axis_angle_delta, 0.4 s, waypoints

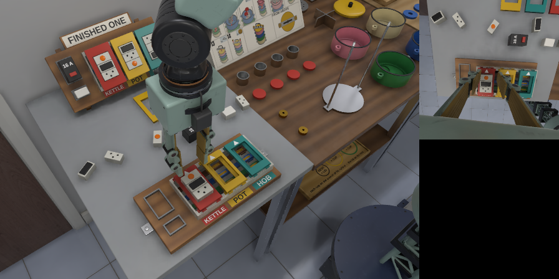R 594 -482 107, 0 -1 -100, -100 8 0, 52. Base. Camera 829 -112 747, -38 -48 -79, -80 61 1

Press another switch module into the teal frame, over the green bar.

position: -6.4 -7.2 0.2; rotation: 0.01 0.00 -1.00 32.7
base: 0.0 0.0 0.0
